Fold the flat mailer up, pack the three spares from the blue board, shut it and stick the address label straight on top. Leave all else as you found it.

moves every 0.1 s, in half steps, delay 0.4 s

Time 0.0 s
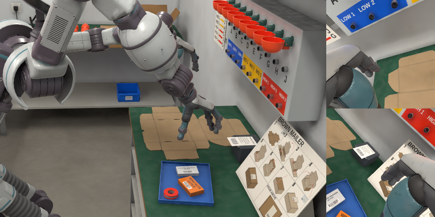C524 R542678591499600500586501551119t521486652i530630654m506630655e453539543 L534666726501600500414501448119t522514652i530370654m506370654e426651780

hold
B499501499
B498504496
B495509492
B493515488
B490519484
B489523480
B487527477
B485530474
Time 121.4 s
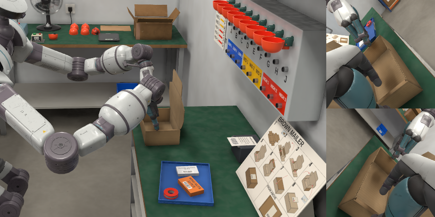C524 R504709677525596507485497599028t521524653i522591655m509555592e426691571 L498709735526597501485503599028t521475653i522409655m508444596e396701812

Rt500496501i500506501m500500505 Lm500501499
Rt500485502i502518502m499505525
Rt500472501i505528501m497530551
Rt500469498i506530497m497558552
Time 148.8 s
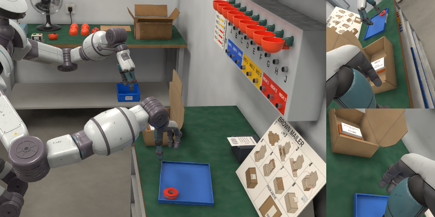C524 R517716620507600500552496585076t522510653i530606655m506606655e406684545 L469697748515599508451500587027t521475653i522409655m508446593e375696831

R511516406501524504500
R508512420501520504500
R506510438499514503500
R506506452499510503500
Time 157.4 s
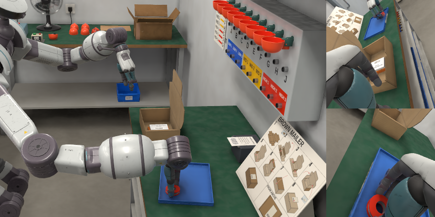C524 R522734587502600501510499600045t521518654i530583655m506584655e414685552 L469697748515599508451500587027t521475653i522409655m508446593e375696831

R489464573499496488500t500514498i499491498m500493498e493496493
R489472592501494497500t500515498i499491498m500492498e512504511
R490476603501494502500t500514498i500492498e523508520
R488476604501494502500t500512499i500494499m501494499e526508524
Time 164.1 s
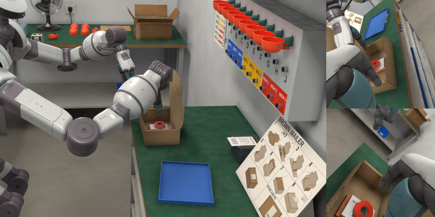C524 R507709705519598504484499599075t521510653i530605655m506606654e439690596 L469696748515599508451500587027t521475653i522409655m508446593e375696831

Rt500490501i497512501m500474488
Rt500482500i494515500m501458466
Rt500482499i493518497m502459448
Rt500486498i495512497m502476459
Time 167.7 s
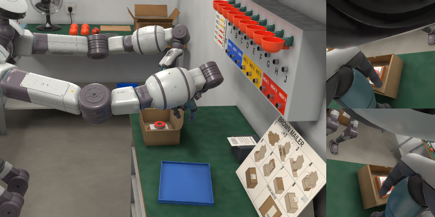C524 R534695659513597520416500554022t522529653i523587655m508554593e451660605 L520695757518597486563499578022t522472653i522413655m509446593e425664794

R495498521507530496500 L500500476497470495500e478524532
R498500504507530496500e481522447 L500500493497470495500t500499500e471524536
R498500504505530497500 L498502494496470493500
R498500504505530497500 L499502496496470493500t500498500
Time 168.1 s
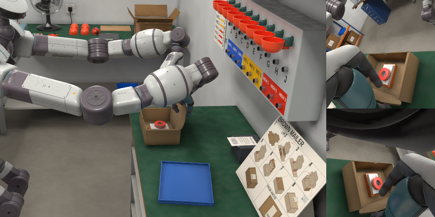C524 R532695674516597519421501562022t521529653i523587655m508554593e451664607 L522695742521597488554499584022t522472653i522413655m509446593e425668791

R495502503507530496500 L499502496497470495500t500497500
R492502503504534495500m501500501 L497502495498466497500
R491502501502538496500 L491504494498462497500t502496500
R489502502503540498500t501502500 L489504495498460497500t502495500
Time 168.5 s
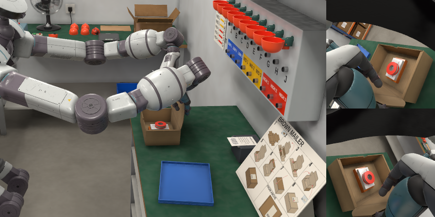C524 R532695676524596517439501579023t521528653i523587655m508555592e447669597 L522695740528596492532499595024t521473653i522413655m509446593e419674799

R489502502503540498500m500499501 L491504497498458497500t502495500
R491504501503540498500t503503500 L492504496499460498500e471510532
R491504504502538499500 L493506493499462498500t503496500
R491504504500538500500 L494506494499462498500m499500500
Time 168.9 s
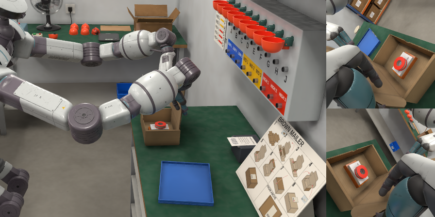C524 R531695676530595512458501591023t520527653i523587655m509555593e443673589 L521694739532595498509499600023t520473653i522412655m509445593e415678804

R490504507500538500500m499500500 L496506493498462501500t504497500
R492504506501536502500t503502500e489498476 L496506493499462503500
R493504507501534502500 L496506491499464503500m500501500
R494504509501534502500t503501500 L496506491498466504500t504498500
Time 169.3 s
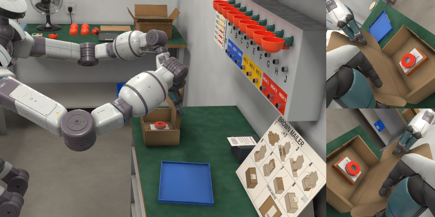C524 R528695676533594504485501599022t520529653i523587655m509554593e438676581 L519694738533594507481499598021t520471653i522412655m509445593e409680810

R495504511501534504500t503500500 L497506492497466502500t504499500
R495502513501530504500 L498506489498470501500m501501501
R496502515501528504500 L499504488499472503500t503500500
R496502515501526504500t502500500 L501504487498474504500t502501500
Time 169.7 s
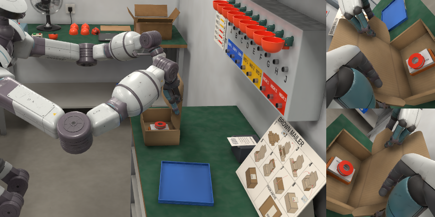C524 R526695678532595495513500599020t521530653i523587655m508554593e436676577 L517694736528595515454499589020t521469653i523412655m508445592e407681812

R495500513502522503500 L501502487498478504500
R493498507505504504500t502500500 L496500493494496502500e497500502
R491498501509484503500 L492498498488516501500e489502512
R492496496512474504500 L491496501486526500500t501500500m500499501
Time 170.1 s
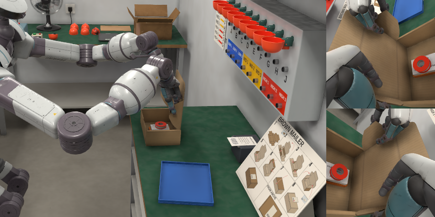C524 R525695680528595491531500595021t522529653i523587655m508554593e436676577 L517695734523595518439500579020t523470653i522412655m509446593e408682811

R492496496512472504500 L491496501486528500500
R494494494515472504500 L494494502486528500500t500499500m500499500
R492498496513470505500t500502500 L492498503486528500500
R494498494513472505500 L494498502486528500500t499498499
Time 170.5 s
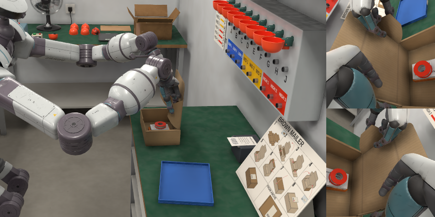C524 R523695681526596496530496595022t523528653i523587655m508554593e436677577 L515695732523597512440504580021t523471653i522412655m509446593e407682812

R493498497512474504500 L494498502486526500500
R497498499509484503500t499503500 L496498501491516501500
R500500500504494502500
Rt499504499 Lt500497500
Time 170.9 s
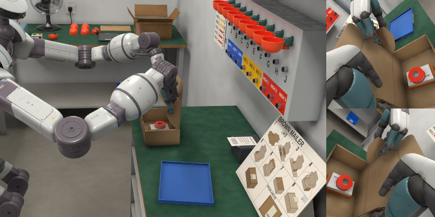C524 R521694681523597510510488599023t523527653i523587655m508554593e434680576 L514694732524597498458513590023t523473654i522412655m509445593e405685813

L499498498500500500500
Ri500499500 Lt500499500i500501500
Rt500501500i500496500 Lt499500500i500504500
hold
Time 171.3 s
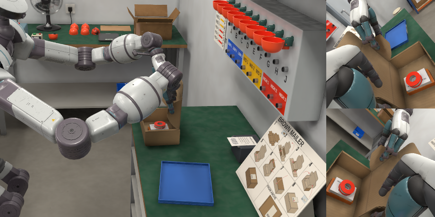C524 R521694681520597517500482598023t521528654i523587655m508554593e434682577 L513694732524597490467517593023t522473653i522412655m509445593e404687813

Ri500495500 L500500500i500504500
Rt500501500i500495500 Lt500499500i500504500
Ri501495500 Li501504500
Rt501501500i501495500 Li501505500
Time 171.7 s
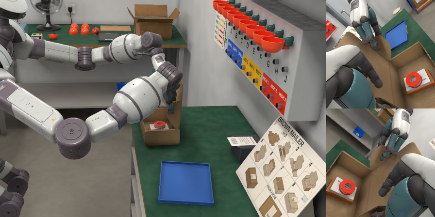C524 R521694680519597517500482598021t521528653i523585655m508554593e434682577 L513693732524597490467517593023t521474653i523415655m509445593e404687812

Ri501495500 Li501504500
Ri500495500 Li500504500
Ri500495500 Li500504500
Ri500495500 Li500504500
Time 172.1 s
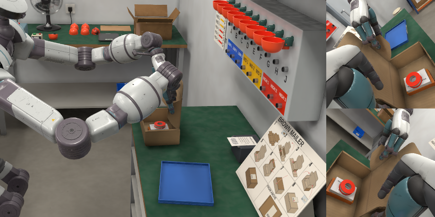C524 R521694680520597517500483598019t521527654i524579655m508554593e434682577 L513693732524597490467517593021t521475654i523420655m509445593e404687812

Ri501495500 Li501505500
Ri501495500 Li501505500
Ri501495500 Li501505500
Ri500495500 Li500505500
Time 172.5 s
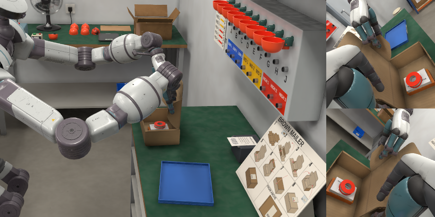C524 R521694680520597517500483598016t521527654i524573655m508554593e434682577 L513693732524597490467517593019t521475654i524425655m509445593e404687812

Rt501508499i500497499m500500499 Li500505500
Rt501514497i501492496m501500496 Lt501495499i500502500
Rt502520496i503487494 Lt501490498i501504498m500500499
Rt501518496i502489495m500500496 Lt502484497i502508496m500501496
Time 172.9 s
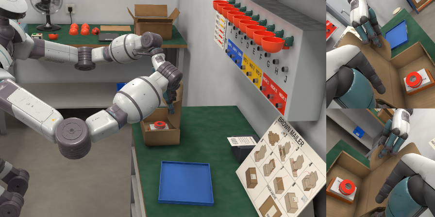C524 R521694680520597517500483598014t521527654i525568655m508554593e434682577 L513693732524597490467517593016t521475654i525430655m509445593e404687812

Rt501514497i501492497m500500496 Lt502480496i503513494
Ri501492497m500500496 Lm500500496
Rt502512497i502491497m500500496 Lt501487497i501507497m500500496
Rt502513497i502490497m500500496 Lt501491498i500505499m500500496
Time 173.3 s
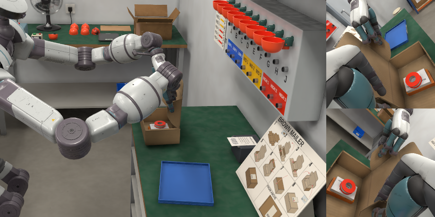C524 R521694680520597517500483598000t522539652i527558651m509554589e434682577 L513693732524597490467517593006t521469652i526438653m509446592e404687812

Rt502514496i502489496m500500496 Lt501489498i501507498m500500496
Rt502515496m500500496 Li501507497m500500496
R498500501t502516496i501489495 Lt501486497i501510497m500500496
Ri500489495m500501498 Lt501486496m500500496
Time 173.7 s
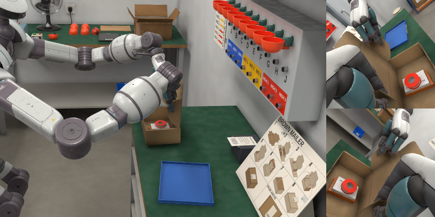C524 R521694680520597517500483598000t521539652i527557652m509554585e434682577 L513694732524597490467517593000t522461652i527443651m509446587e404687812

Rm500502498 Lt502485496i502511496m500499497
Lt502481495i502513494m500499498
Rt502513496i501491496 Lm500499499
Rt502512497i501493497 Li500512494m500499499
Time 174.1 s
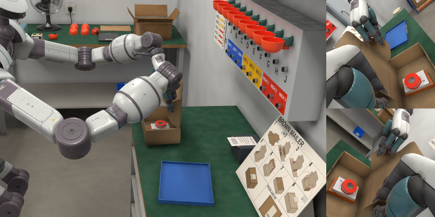C524 R521694680520597517501483598000t522540653i529557653m509554580e434682577 L513693732524597490467517593000t521462653i526444652m509446581e404687812

Rt503513496i502491496
Rt503515495i502489495
Rt503516495i502488495
hold
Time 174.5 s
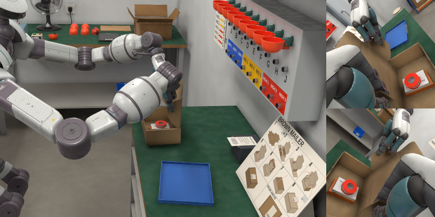C524 R521694681519597517500483598000t521539653i526557653m509556578e434682577 L513693732524597490467517593000t522461653i530445652m509445579e404687812

Rt503514496i502490496
Rt502513497i501492497
R501500502t502507498i500498499 L501500497
R502506511e506494506 L506506491t503483495
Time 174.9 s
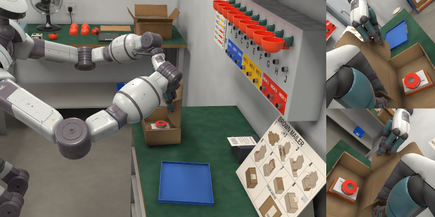C524 R521694680520597517501483598000t521539653i526557653m509556578e434682577 L513693732524597490467517593000t521461653i527444652m509444579e404687812

R502512518501500497500t502509498 L506512484501500497500
R486516512505500487500t502512497i500497499 L489518483500500486500
R467520498510498476500t502513497 L468520488497500473500
R460520491513498472500t502515496i501495498 L459520494497502471500
R467520494513498477500t502515496i502491496 L466520496497502473500
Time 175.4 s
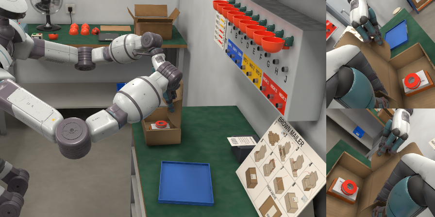C524 R521694681519597517500483598000t521537653i527556652m509556578e435682577 L513694731524597490467517593000t521461653i527444652m509444579e405687812

R475522495513498479500t502516495i502489495 L473522496494502477500
R477524494511498481500t503516495i502488494 L476524497495502479500
R475524495511498481500 L474524498497502478500
R475526495511498481500 L473528496496502476500
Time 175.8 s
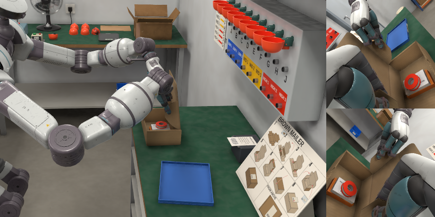C524 R516697682532592522497478597000t522539653i526557653m509556578e428687571 L509697729537592490470523593000t521461653i526443653m509444579e397693816

R475526495512498478500 L475530495496504476500e446530520
R477528494512498478500 L476530497496504476500
R479528495510496479500 L479530497498504475500
R482532495510496479500 L481534496499502477500
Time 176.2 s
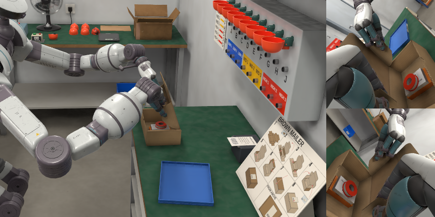C524 R511701681547583530492470595000t521540652i526558653m509556578e416696561 L504701728554583487476530592000t521461653i526443653m509444579e384702822

R483532497510498479500 L482534495499502477500
R484534498507498478500e460528484 L482536495499504477500
R484538498507498474500e457530486 L483540497501502473500t505483495i503515493
R484542498507498471500e453536491 L483544497503502472500
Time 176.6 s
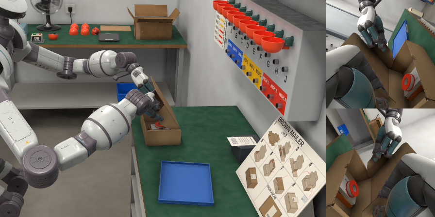C524 R507706680558572537485465592000t521541652i526558653m509556578e407702556 L500706728567572485483535592000t520460653i526443653m509444579e374708825

R489538498505500475500 L486540497503502476500
R493528500503500483500t504514496i503486494 L491530497503500483500
R497516499502500492500 L495518496502500492500
R500506500 L498508497
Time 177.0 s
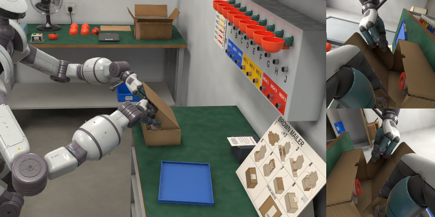C524 R504712680570559541477463590000t521541652i526559653m509556578e397708553 L497712727579559485491537593000t520460653i526442653m509444579e364713826

R504492502499498506500 L502496499499502506500
R507482503498498511500 L504484499498502511500
R507482503 L504484499
hold
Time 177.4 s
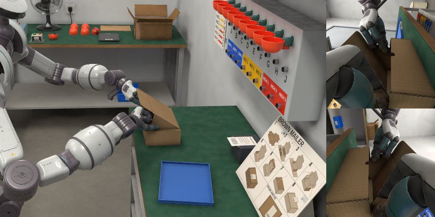C524 R503716679576550542474464590000t520541652i526559653m509556578e394712553 L496716727585550486495535593000t519460652i526442653m509444579e361716826

L501502497499500503500
R501502502501500502500
hold
hold
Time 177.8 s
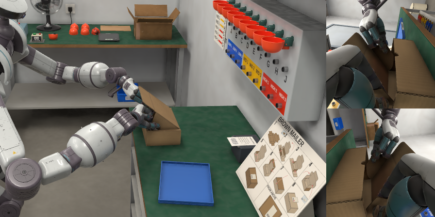C524 R504713679573553542475464590000t521541652i526558653m509556578e396709553 L497713727583554485494536593000t521460653i526442653m509444579e363714826

R501496502t503510498i502489496 L499498498t504488497i502512495
R501492502t501503499i501496498 L499494498t502496499i501504498
Rt500500499i500501500 Lt500501500i500500499
R500498500t500500499 L500498500i500499500
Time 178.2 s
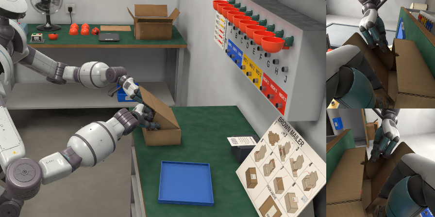C524 R504713679573554542475464590000t521541652i526558653m509556578e396709553 L497713727583554485493536593000t521460653i526442653m509444579e363714826

Ri499501500 Li500499500
Rt501500500i500501500 Lt501500500i500499500
Rt501498500i500503500 Lt501503500i500497500
Rt501494501i499511501m500499504 Lt501507500i498490501m500501504
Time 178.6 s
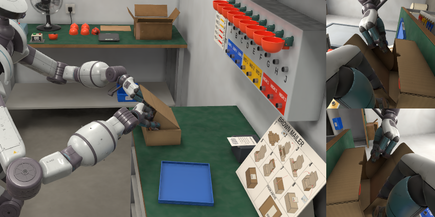C524 R504712680573554542475464590000t521539652i526559653m509556578e397709553 L497712727582555485493536593000t521462653i526441653m509444579e364714826

Rt501489501i497519501m500498509 Lt501510500i497481502m500502508
Rt501490501i497518501m500498509 Lt501510500i497482502m500502509
Rt502492500i498512501m500499508 Lt502507500m500503506
Rt501498500m500500506 Li499495500m500501504
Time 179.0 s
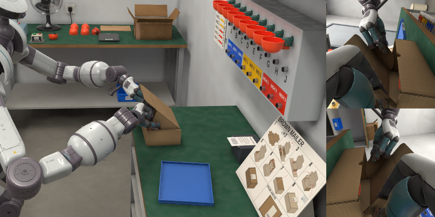C524 R504712679573554542475464590001t520537652i526560653m509556578e397709553 L496712727582555485493536593001t520463653i526440653m509444579e364714826

Rt500502500m500500503 Lt501498500i500498500m499499504
Rt500505500i500501500m500501502 Lt500495500m499498504
R498500497499500503500t499500500i499505500 L498500501499500503500t499499500i499495500m500499502
R489506476492504513500t500495500i499508500 L486506514502498513500t499504501i499492500m500499501
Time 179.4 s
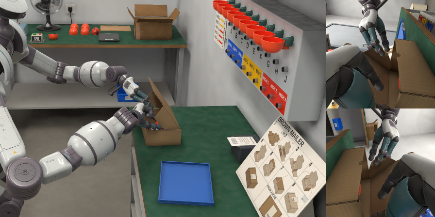C524 R504712680573554542475464590021t521526653i523580654m509554588e397709553 L497712727582555485493536593021t521475653i523420655m509447588e364714826

R479508454482506524500t500491500i499511500m500500501 L475508531507494524500t499509500i498489499m500500501
R482500442480504531500t500489500i499511500 L473502542510496532500t500511500i499489500
R491492441481498532500t500489500i499511500 L478494546509500535500t500511500i499489500
R504486442482494534500t500488500i500511500 L487488552507504536500t500511500i500489500
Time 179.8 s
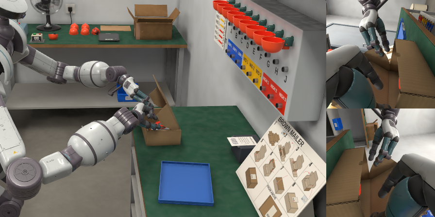C524 R504712679573555542476463590021t522528653i523583655m509554592e397709553 L496713727582555485493536593020t522473653i523417655m508446592e364714826

R509482441480492535500t500488500i500511500 L491484554506508537500t500511500i500489500
R510478443480492535500t500488500i500511500 L491480554506510537500t500511500i500489500
R514476445482494534500t500489500i500511500 L494480555506508537500t500510500i500490500
R531466457487504531500t500489500i500511500e548460518 L510484551505502535500t500505500
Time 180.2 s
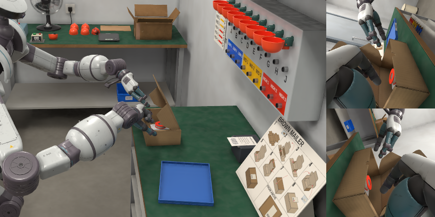C524 R500713668561572532484472594039t522516653i522597655m509554593e397699546 L491714735570571490484529595039t521484653i521404655m508446593e364707831

R553456471489516527500t500494500 L534490547504496534500t500501500
R571448491491526523500t500498500 L565500538501488531500t500498500
R576448509492532520500t500502500 L589508529500480529500
R572446531492534517500 L604512514500476529500
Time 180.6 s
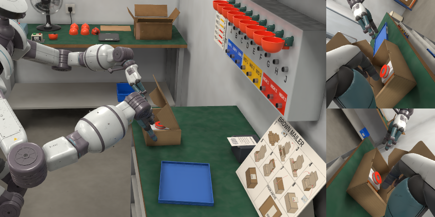C524 R502709654539589523486481597064t522500653i521613655m509554593e407688547 L488710748546588490483520597061t521499653i521388655m508446593e371695834

R564446548494534516500t500502500 L605512502502476528500
R555448567494534516500 L605512487501476526500e597470430
R546452582491534516500 L602512477502476525500
R534456597491534516500 L597512473503478522500
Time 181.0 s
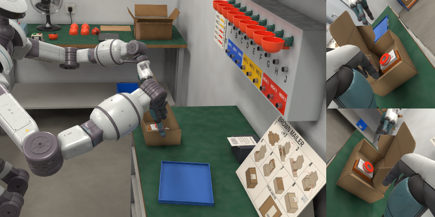C524 R515699653527596511507487599070t521496653i521619655m509554593e420682557 L501711755526596494469515594061t521498653i521387655m508446593e387692826

R527460607491532516500e565458589 L588514470502480521500
R519464610493530514500e560456592 L570512472501482516500
R513468612492530513500 L554508476502486511500
R506472612492530513500 L530504487503492505500
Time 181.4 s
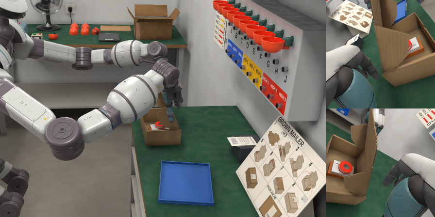C524 R526689667515599501532494594068t522498653i521619655m509554593e435674574 L522714753506600496452507588061t521498653i521387655m508446593e408685809

R499474614493528514500
R496478609493526514500
R495482600493524512500
R494486581494520509500e520470576
